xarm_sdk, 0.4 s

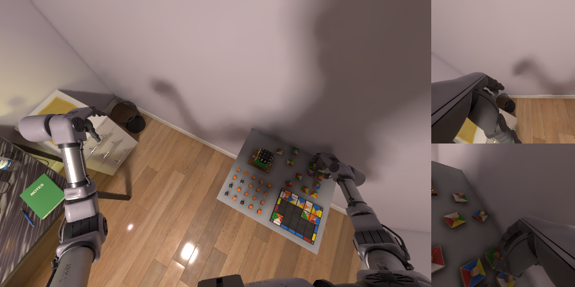R 364 -600 41, 0 0 -100, 99 -10 0, 23, tips 15 28 124, 22 66 126, 5 66 125, -11 40 66, -27 38 60. L 592 424 338, 0 0 -100, -100 0 0, 96, tips 15 12 123, 26 -105 124, 5 -106 125, -16 -106 122, -40 -102 103. Base. Camera 215 -8 946, 36 -5 -93, -14 -99 0
right.set_servo_cartesian([363.5, -600.3, 41.1, 180.0, 0.0, 84.1])
right.set_gripper_position(205)
right.move_thumb(15.1, 27.7, 124.0)
right.move_index(22.1, 66.0, 125.7)
right.move_middle(5.0, 65.8, 125.3)
right.move_ring(-11.3, 40.1, 65.7)
right.move_little(-27.1, 37.7, 59.6)
left.set_servo_cartesian([592.4, 424.5, 337.7, -180.0, 0.0, -90.0])
left.set_gripper_position(850)
left.move_thumb(15.0, 12.0, 123.1)
left.move_index(25.9, -105.4, 124.4)
left.move_middle(5.0, -106.2, 125.3)
left.move_ring(-16.1, -106.4, 121.7)
left.move_little(-39.7, -102.0, 103.2)
base.move(0.0, 0.0, 0.0)

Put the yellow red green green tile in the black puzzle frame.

right.set_servo_cartesian([363.8, -598.0, 24.2, 180.0, 0.0, 84.0])
right.set_gripper_position(91)
right.move_thumb(15.1, 33.7, 124.4)
right.move_index(20.8, 55.4, 125.3)
right.move_middle(5.0, 58.0, 125.3)
right.move_ring(-11.4, 40.0, 65.7)
right.move_little(-27.1, 37.7, 59.7)
left.set_servo_cartesian([592.6, 424.5, 337.5, -180.0, 0.0, -90.0])
